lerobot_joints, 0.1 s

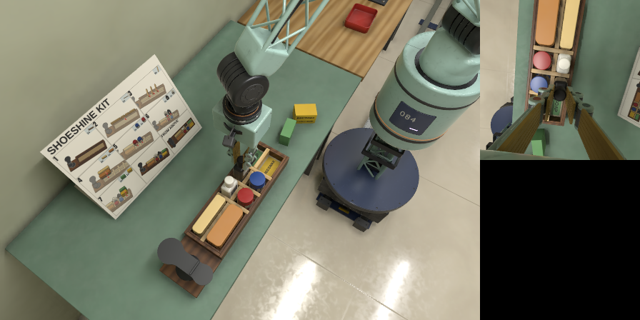R joints 31 39 108 0 33 -31, 663 -378 956, 0 0 -100, 1 -100 0, 26. Torso joints 155. Camera 1062 -119 1814, -40 -27 -88, -55 83 0
{"j1.pos": 30.8, "j2.pos": 38.7, "j3.pos": 108.0, "j4.pos": -0.3, "j5.pos": 33.2, "j6.pos": -31.1, "grip.pos": 15, "t1.pos": 155.0}

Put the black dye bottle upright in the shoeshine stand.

{"j1.pos": 30.8, "j2.pos": 39.8, "j3.pos": 108.5, "j4.pos": -0.2, "j5.pos": 31.6, "j6.pos": -31.1, "grip.pos": 9, "t1.pos": 155.0}
